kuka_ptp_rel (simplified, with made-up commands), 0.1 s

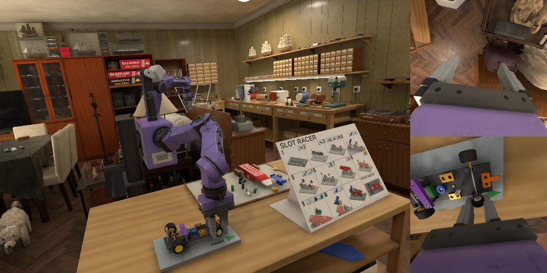R joints 127 54 -97 63 89 -96 5, 67 -806 53, 1 1 -100, 100 -3 1, 26. L joints 168 -13 -40 93 51 -104 -7, 418 404 288, 0 0 -100, 0 100 0, 94. Torso joints 660. Base. Camera -164 -1340 492, 36 90 -24, 91 -39 -9

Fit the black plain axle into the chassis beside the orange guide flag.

R: PTP_REL {A1 0.03, A2 -0.10, A3 -0.05, A4 0.16, A5 -0.01, A6 0.02, A7 -0.07}
R: GRIP(24.4)
